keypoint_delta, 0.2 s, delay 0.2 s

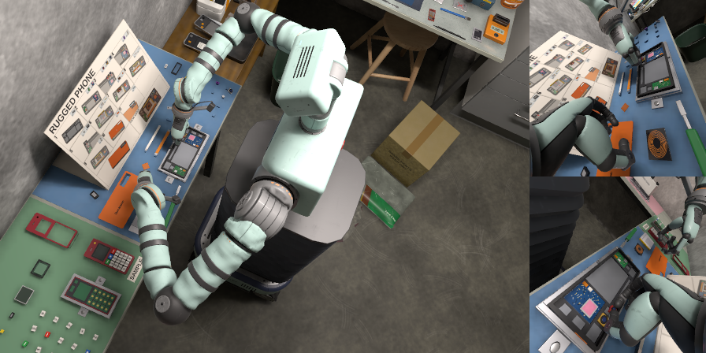R -18 1470 709, 8 98 19, -37 21 -91, 1, tips 15 29 91, 15 47 92, 6 37 57. L -106 1434 509, 1 100 0, 30 0 -95, 14, tips 14 -21 91, 14 -58 92, 5 -36 62. Base. Camera 2297, 16 92 37, 98 -17 0

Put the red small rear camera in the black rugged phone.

R500506500498502496501500504t500502499i500498498m500500500 L500500501499500503502500495t500500500i500500500m500500499 B500500500
